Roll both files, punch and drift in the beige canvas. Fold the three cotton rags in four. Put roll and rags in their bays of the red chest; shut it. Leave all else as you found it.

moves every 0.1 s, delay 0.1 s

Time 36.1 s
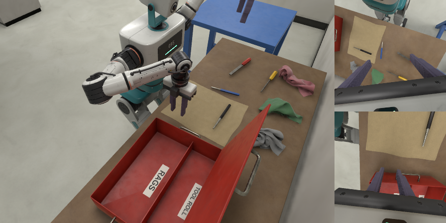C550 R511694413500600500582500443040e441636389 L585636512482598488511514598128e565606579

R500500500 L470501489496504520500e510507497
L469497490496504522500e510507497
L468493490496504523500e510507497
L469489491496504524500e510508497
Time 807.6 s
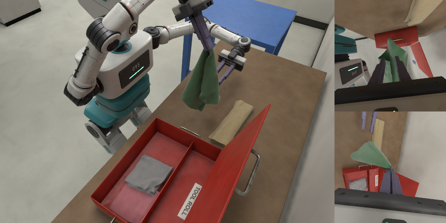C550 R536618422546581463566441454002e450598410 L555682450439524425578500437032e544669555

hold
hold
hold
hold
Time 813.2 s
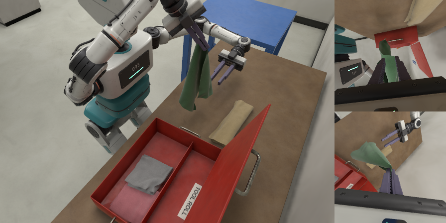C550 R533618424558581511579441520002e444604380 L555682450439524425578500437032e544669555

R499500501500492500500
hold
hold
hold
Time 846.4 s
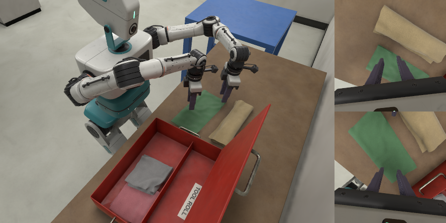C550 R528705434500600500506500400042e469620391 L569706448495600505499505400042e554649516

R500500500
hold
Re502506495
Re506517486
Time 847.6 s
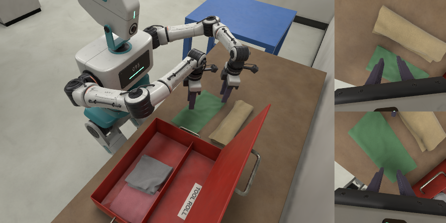C550 R528705435500600500505500400042e477645379 L569706447495600505498505400042e554649516

R503508509499513499500 L492507493501511506500
R504511512499515499500 L489509489501514507500
R505512515500516499500 L487510488502514507500
R505513516500516498500e505501511 L486511487502514507500
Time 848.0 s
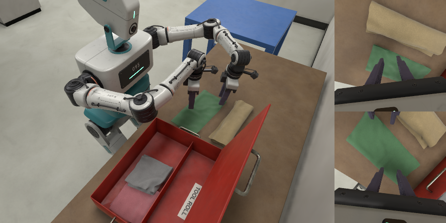C550 R529708438501600499490500401042e479650382 L566708444488599507483505402042e555651512

R505513516499516498500e505499513 L486512486501514507500
R505514516499516498500 L486513486501514507500
R506514516500516498500 L487512487502515507500
R504514514500516499500 L488511488502515507500
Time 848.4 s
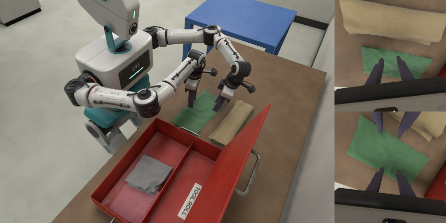C550 R531714445504600498465499406042e482651388 L559714438480597513462505408042e554655502

R503514512500516499500 L490510490501514507500
R503514509500516498500 L493509493501514506500
R502513505500515498500 L495507496501513506500
R500512503500509499500e502510502 L497506498501508504500
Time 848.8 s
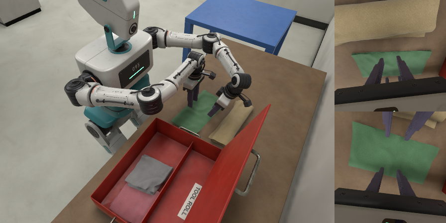C550 R533720450505600496443500418042e484654393 L555718434473594521442502419042e552659492

R500512502 L499505500
R499511501 L500504501
R500509500
R499506500 L500501500
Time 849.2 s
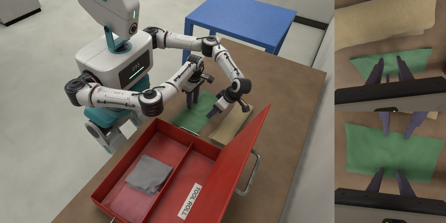C550 R533725451505600496436500423042e485657393 L554720434471593524436500423042e552660489

R499503501
R498501501
R497501502
R497501503
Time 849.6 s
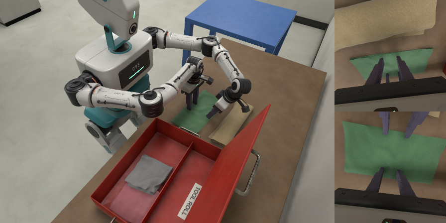C550 R532727451505600496436500423042e485658393 L554721434471593524436500423042e552660489

R496501503
R496501503
R497501503
R498501502
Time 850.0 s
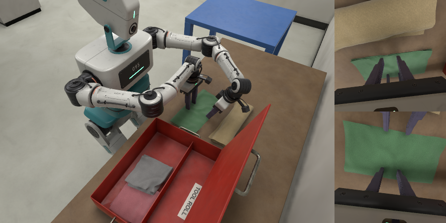C550 R531727453505600496436500423042e485658393 L554721434471593524436500423042e552660489

hold
hold
R499498500 L499503501500501500503
R499496500 L497506502500501500506e501500502
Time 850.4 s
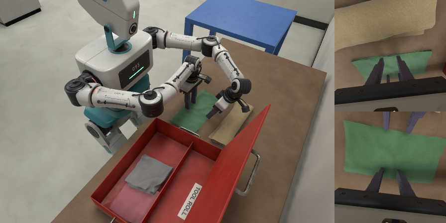C550 R530727453505600496436500423042e485658394 L554721434472593524436500423042e552660489

R499496500 L497507502e501501503
R499496501500500500504 L498507502e501501504
R498498502 L498507502
R496500503500500500506 L498506501
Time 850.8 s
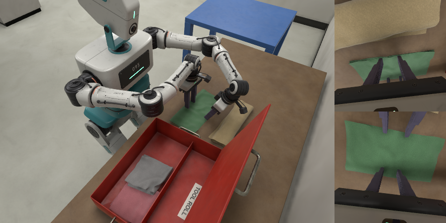C550 R530725453505600496436500423042e485658393 L553724435472593524435500424048e552661491

R496501504 L499506501
R497502503 L500505501
R498504502 L500504500
R499506500 L500503500
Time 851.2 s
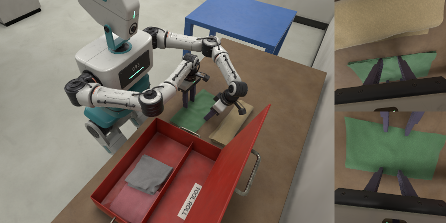C550 R528726455505600496436500423048e485658394 L553726435472593524435500424048e552662491

hold
R500502500
R500501500500500500493 L500502500500499500493
hold
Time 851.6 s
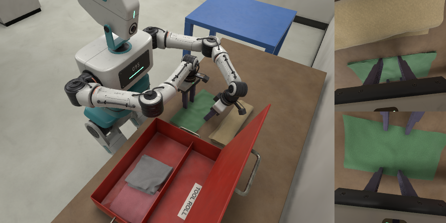C550 R528727455505600496436500423048e485659394 L552726435472593524436500424048e552662491

L500502500500500500500
L500502500500500500504
hold
hold
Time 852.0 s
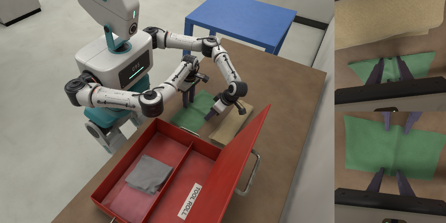C550 R528727455505600496437500423041e485659394 L552726435472593524436500423041e553662491

R501501500500501500494 L500502500500500500494
hold
R500501500500500500500
L500502500500500500504
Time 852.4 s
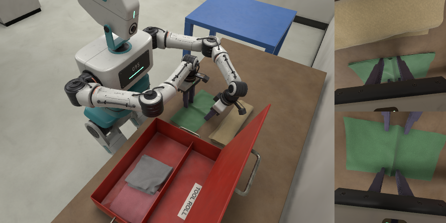C550 R528727455505600496436500423035e485659394 L552726435472593524436500423041e553662491

hold
hold
R500501500500500500495 L500502501500500500495
hold
hold
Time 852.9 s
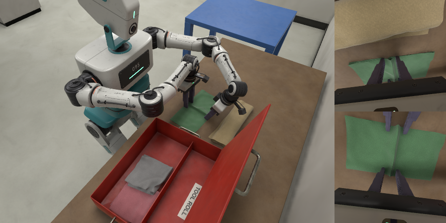C550 R528727455505600496436500423034e485659394 L552726435472593524436500423036e553662492

hold
hold
hold
R501501500500500500495 L500502500501500500495
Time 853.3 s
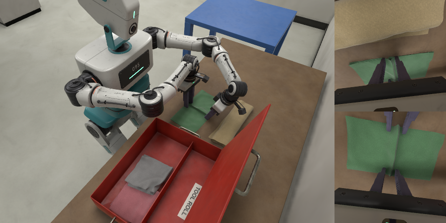C550 R528727455505600496436500423030e485659394 L552726435472593524436500423031e553662492

hold
hold
hold
R500501499500500500495 L500502500500500500495
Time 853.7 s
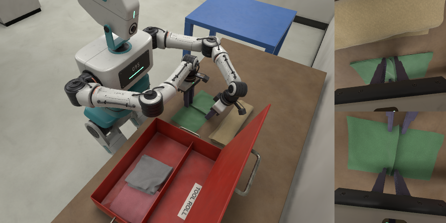C550 R528727455505600496436500423026e485659394 L552726435472593524436501423026e552662491

hold
hold
hold
R500501500500500500494 L501502500500500500493
hold
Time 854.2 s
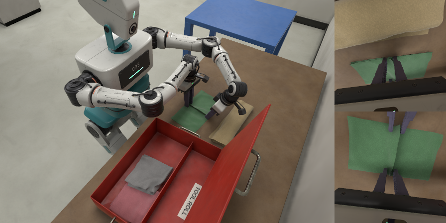C550 R528727455505600496436500423021e485659394 L552726435472593524436500423021e552662491

hold
hold
R501500500500500500494 L500502500500500500495
hold
L500501501500500500497
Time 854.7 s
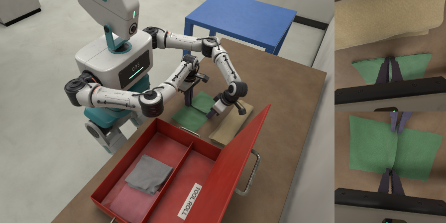C550 R528727455505600495436500423008e485659394 L553726435472593524436500423009e552662491

R500500500
R500500500500500500495 L500501500
hold
hold
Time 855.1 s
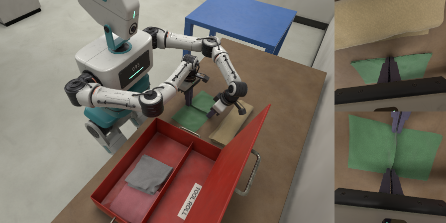C550 R528727455505600495436500423003e485658394 L553726435472593524436500423003e553662491

R500500500
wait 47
R500499500 L500500500
hold
R500499500
R500497500 L500498500
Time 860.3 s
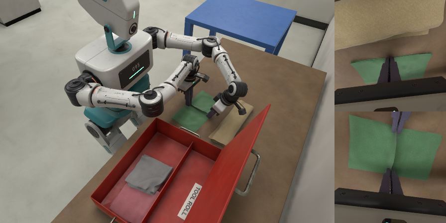C550 R528727455505600496436500423003e485658394 L553726435472593524436500423003e552662491

R500493500 L500494500
R500490500 L500490500
R500487500 L500486500
R500484500 L500483500e499488500
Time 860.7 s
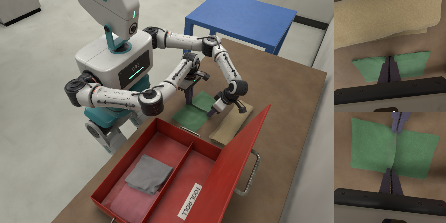C550 R528723455505600496436500423003e485657394 L552723435472593524436500423003e552661491

R500483500 L500482500e498482500
R500484500 L500484500e498485499
R500487500 L500487500e499492498
R500492500 L500491500e499495499
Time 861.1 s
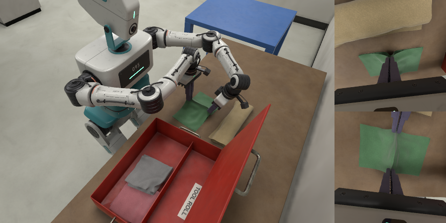C550 R528716455505600496436500423003e485654394 L553716435472593524436500423003e552655491

R500497500
hold
hold
hold
R500491500 L500491500
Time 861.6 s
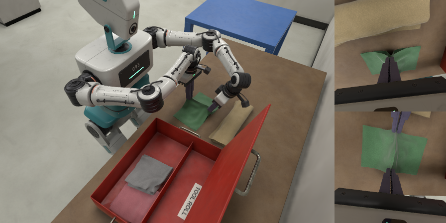C550 R528715455505600496436500423003e484652394 L553714435472593524436500423003e552654491

R500481500500499500500 L500481501500499500500e498486500
R500474500 L500474501e496479500
R500472500500499500500 L500472501500499500500e495480500
R500471499e496482504 L501470501500499501500e494479498
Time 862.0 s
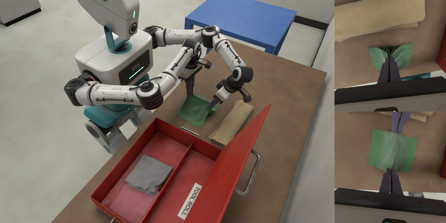C550 R528707455506600496437500422003e484649395 L553707435472593524436500423003e551649491

R500470500500499500500e494476504 L501469500500499501500e492479498
R499470500e493474505 L500470500500498500500e493483497
R499472499499497500500e494479505 L500473501500497500500e493484498
R499474497499491500500e493480503 L500474501500492500500e493481502
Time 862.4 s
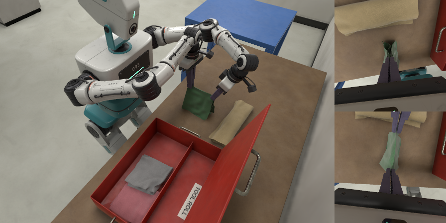C550 R528693454506600496439500421003e482639397 L553692436470593523439500421003e548640490

R497475495499486501500e492480501 L499474500499486499500
R495474491498483501500e490480498 L497474501498482498500
R493474488498482501500e487479495 L496475502497482499500
R490475486498482501500e487482491 L496475504497482499500
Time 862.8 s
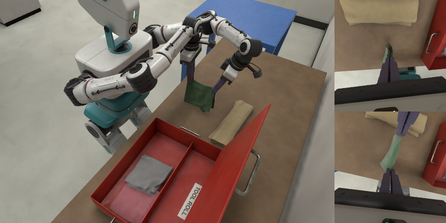C550 R526681451506600495458498409003e478631397 L552681436468594514457499410003e546633494

R488476483498482501500e486483488 L495476504498482499500
R487478481498482501500e484483486 L494478504498482499500
R487480480498483501500e485487485 L493480505498482499500
R486483480498482501500e484487484 L493482505498482499500
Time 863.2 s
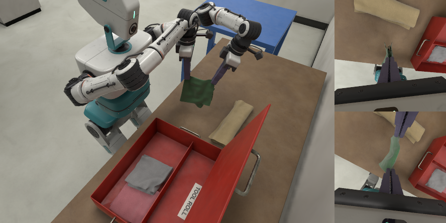C550 R521671444507600494484495401003e471622392 L550670438468595501484496401003e545627503

R485486481498482501500e483488483 L492485504498483499500
R484489480498483500500e483491482 L490489502498483499500
R483490478498483500500e479490480 L486491500499483498500
R481491476498483500500e478493478 L480491497500483497500e495493516
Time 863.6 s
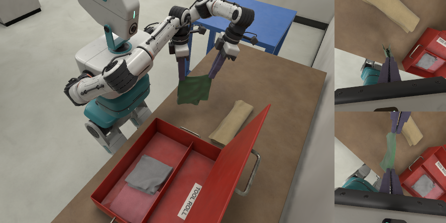C550 R514665435509599493511492401003e464618384 L546664439471595490511493401003e544623513

R478492475498483500500e479498475 L474491494499482497500
R477492473498483500500e474496475 L470492491499482497500
R476493472498483500500e471496475 L467493489500483497500
R475494471498483500500e474503473 L464494487500483497500
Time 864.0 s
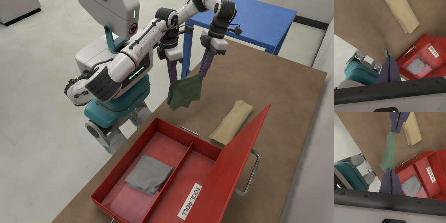C550 R506662425511599493534490406003e453615373 L536661437479596483534491406003e540619519

R475495471498483500500e471503475 L463495486499483498500
R475497472498483500500e468502478 L464497486499483498500
R475498473498484500500e470507478 L465498487499483497500
R473500474498487500500e472511478 L464500487500486498500
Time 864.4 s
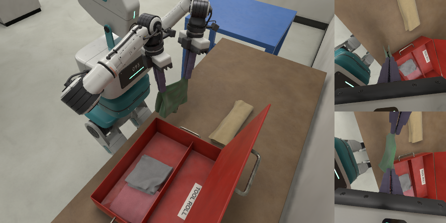C550 R493659411514599494559487421003e439616362 L518659430491597478559488420003e533611518

R471501475499490500500e472513478 L462501486501490499500e487488482
R469502475499492500500e468514479 L459502484501492499500e489491476
R466503475499492501500e459511483 L458504483501492499500e488492472
R464504476500492501500e457512486 L456504483501492499500e485492470
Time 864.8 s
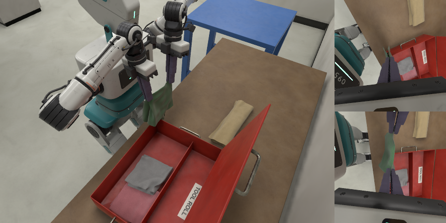C550 R480660399516599495571485431003e426622352 L500660423497597478571486431003e526604511

R464504478500492500500 L457504482501492499500e482492469
R466504480499492500500 L460504483501492499500e480494469
R469504482499492501500 L463504484501492499500e482497470
R474503485500492501500 L470503487500492499500e483498475
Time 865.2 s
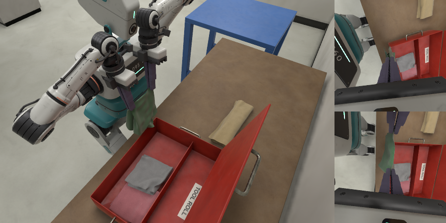C550 R466662391517598497578484439003e407629346 L484661417502598480578486439003e518600497

R480503488500493500500 L477503490500493499500e485499481
R489502494499496500500 L487502495500496500500e492500489
R497500498 Le498500497
hold
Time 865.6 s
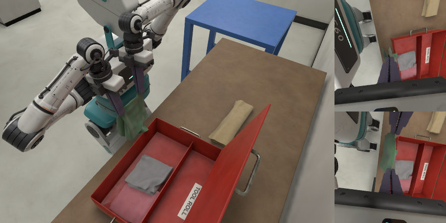C550 R457663386517598498583484447003e398635344 L473663412505598481583485447003e511600488

hold
hold
hold
R500500500500499500500
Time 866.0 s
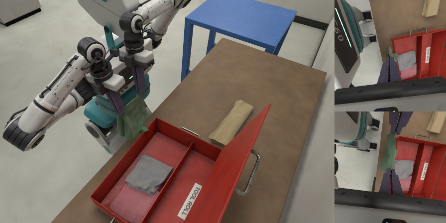C550 R457663386517598497583484447003e399635344 L473663412505598481583485447003e512600488

hold
R500500500
hold
hold
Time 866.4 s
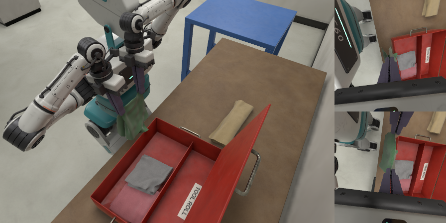C550 R457663386517598497584484447003e399635344 L473663413505598480583485447003e512600488

hold
hold
hold
hold
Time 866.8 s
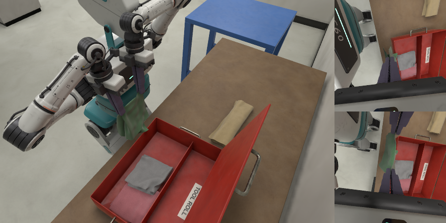C550 R457663386517599498584484447003e399635344 L473663413505598480583485447003e512600488

hold
hold
hold
hold
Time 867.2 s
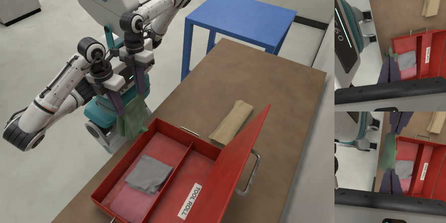C550 R457663386517599497584484447003e399635344 L473663413505598480583485447003e512600488

hold
hold
hold
hold
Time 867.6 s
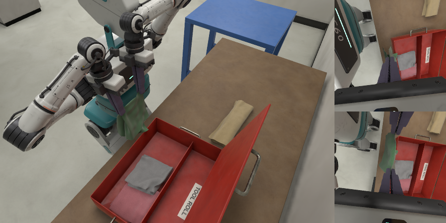C550 R457663386517599497584484447003e399635344 L473663413505598480583485447003e512600488

hold
R501499500 L500499500
R504493500499500503500 L503496500498500503500
R507486500498500506500e517481506 L507492501496500507500
R510481501498500508500e516473512 L512489502495500509500
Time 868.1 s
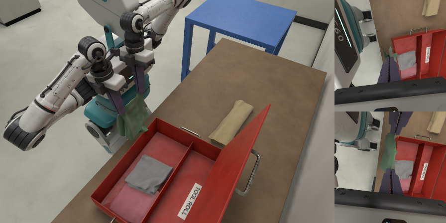C550 R458662386516599497584485447003e401634344 L474662412503598479583486447003e513600489

R511478501498500507500e511467518 L512488502496500509500
R511477500497500507500e507464522 L512488501496500509500
R512478500497500507500e506464526 L512488499495501509500
R513482500498500506500e506468527 L511491498495501509500
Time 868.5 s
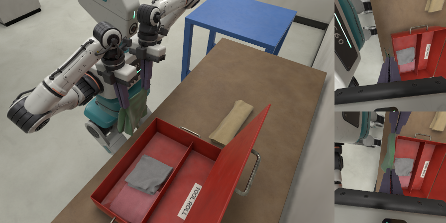C550 R462652386503600494585494448003e406620351 L479657413490596473585494447003e523604496

R513485500497500506500e507471527 L509494496495500508500
R513489500494500506500e511472528 L507497493491500508500
R513492500491500505500e513474529 L507500490487500509500
R515493500490500505500e514477530 L508503489485500509500
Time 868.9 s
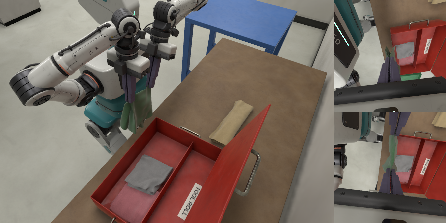C550 R468645386493599489585500447003e410606364 L483654411477590463585500447003e531609502

R515493500490500505500e517479532 L508505488485500509500
R515493500490500505500e518482533 L508507487485500509500
R516494500490500505500e519484535 L508509487485500509500
R517494501490500506500e520486536 L509510488485500509500
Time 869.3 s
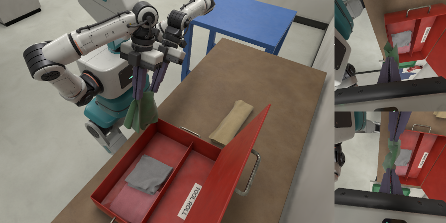C550 R475642386484595474585499447003e417597377 L486656406466576444585499447003e541619510

R517494501490499506500e520488536 L509510489485500509500
R516495501490499505500e519491536 L509511489485500509500
R515495501490500505500e519495537 L508511489485500509500
R514495501490500505500e519497537 L508510489485500509500
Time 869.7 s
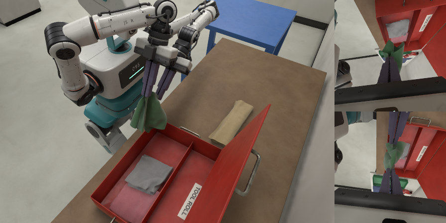C550 R482640386476588460585499447003e427592394 L490661400456555429585499447003e549633517

R514495501490499506500e519499536 L508509490485500509500
R512495500490499506500e519502535 L507508492485500509500
R511496500490500505500e517504534 L506507493484500509500
R509496500490500505500e515506532 L505505494484500509500
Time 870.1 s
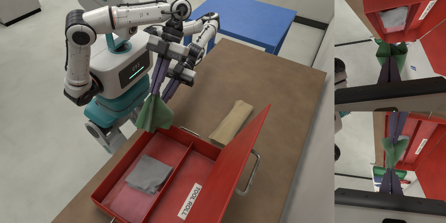C550 R488637386468579448585499447003e436592410 L494665396450531419585499447003e554649520

R507496500491499505500e513506528 L505503495486500509500
R504497500494499503500e508504516 L503502497492500505500
R501498499498500501500e503501505
R499499499 L499500499500500500500
